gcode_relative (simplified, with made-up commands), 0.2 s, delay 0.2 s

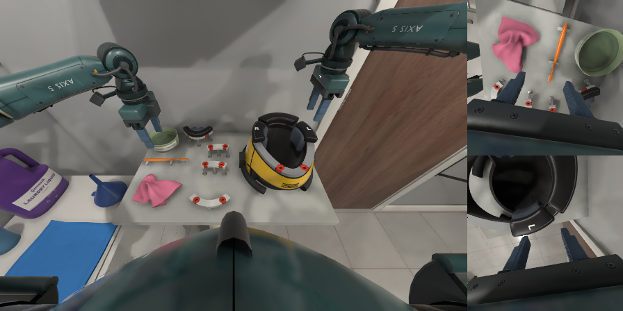R 552 -258 211, 1 0 -100, 100 -1 1, 55. L 488 250 164, -1 0 -100, 100 0 -1, 68. Base. Head 0 47. Camera 109 0 479, 68 0 -73, 0 -100 0

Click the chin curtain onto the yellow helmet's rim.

T1 G91 G1 X-22.7 Y-39.7 Z0.8
T2 G91 G1 X35.3 Y-27.2 Z4.9 A-0.1 B-0.2 C-0.4 S70.9
